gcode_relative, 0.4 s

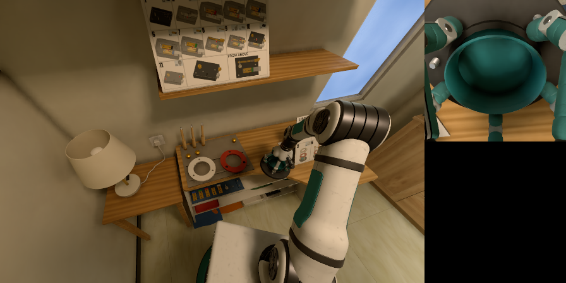R 591 -74 42, 0 1 -100, 59 81 1, 104, tips 0 -61 146, 56 -18 146, 35 48 146, -35 49 146, -56 -18 147. Camera 19 202 817, 64 13 -75, 20 -98 0

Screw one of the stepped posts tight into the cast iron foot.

G91 G1 X0.4 Y1.9 Z23.5 A0.1 B-0.2 C0.2 S112.6
M100 (index) 2.8 -0.8 0.0
